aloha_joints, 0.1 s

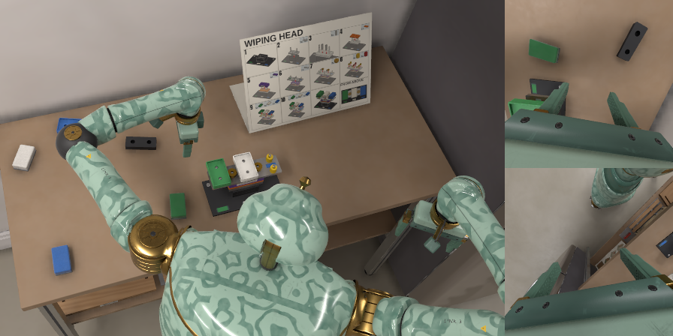R joints 20 134 7 131 164 -91 60, 300 -323 308, 0 0 -100, 0 100 0, 110. L joints 97 62 -88 109 128 -116 26, 454 322 138, -3 5 -100, 87 50 0, 73. Torso joints 321. Base. Camera -357 3 1506, 50 7 -86, 30 -95 9
[1.686, 1.078, -1.531, 1.898, 2.233, -2.025, 0.447, 0.66, 0.347, 2.343, 0.117, 2.291, 2.855, -1.595, 1.051, 1.00, 0.321, 0.000, 0.000, 0.000]

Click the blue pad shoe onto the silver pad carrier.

[1.639, 1.167, -1.506, 1.822, 2.194, -2.040, 0.245, 0.66, 0.345, 2.344, 0.117, 2.291, 2.854, -1.594, 1.052, 1.00, 0.321, 0.000, 0.000, 0.000]
